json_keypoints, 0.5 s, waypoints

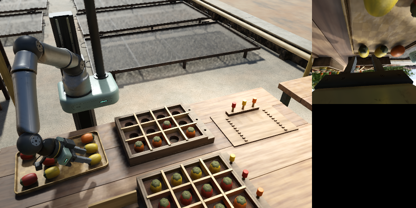R 580 -41 63, -14 69 -71, -98 -20 0, 46. Base. Camera 1307 -20 802, -75 29 -59, 37 93 -1
{"arm": {"points": [597.5, -124.1, 147.9, 612.9, -34.0, 63.4, 548.1, -47.5, 63.2]}, "base": [0.0, 0.0, 0.000]}

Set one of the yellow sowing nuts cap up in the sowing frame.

{"arm": {"points": [595.8, -112.0, 114.1, 610.3, -22.1, 29.1, 545.6, -36.0, 29.2]}, "base": [0.0, 0.1, 0.000]}
